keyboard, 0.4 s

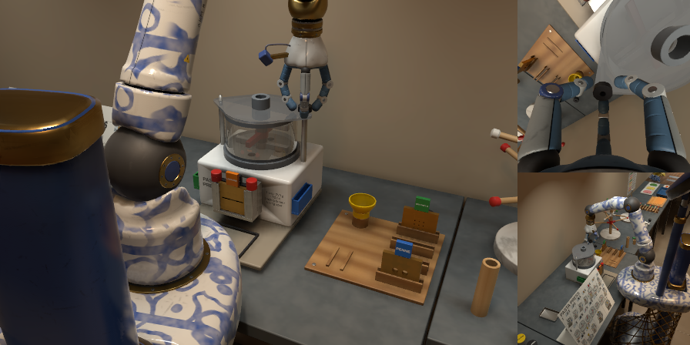R 89 392 991, 0 100 0, 9 0 100, 37, tips 0 -26 147, 23 13 147, -22 13 146. Base. Camera 654, -1 48 88, 100 2 0

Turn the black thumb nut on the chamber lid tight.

> e47
